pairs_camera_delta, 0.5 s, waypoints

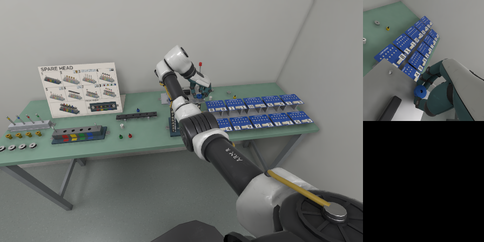R 85 -121 776, 0 70 71, 98 -14 14, 21, tips 15 27 124, 24 63 126, 7 63 126, -10 43 56, -22 42 51. Base. Head -28 45. Camera 713, 0 -70 -71

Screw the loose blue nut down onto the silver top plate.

position x=-1 y=-1 z=+1 rotation rx=+0.0 ry=-6.5 rz=-6.6 grip=-2 thumb thumb_x=+0 thumb_y=-1 thumb_z=+0 index index_x=+0 index_y=+1 index_z=+0 middle middle_x=+0 middle_y=+1 middle_z=+0 ring ring_x=+0 ring_y=+0 ring_z=+0 little little_x=+1 little_y=-1 little_z=+1 | base forward=+0 left=+0 turn_left=+0.0
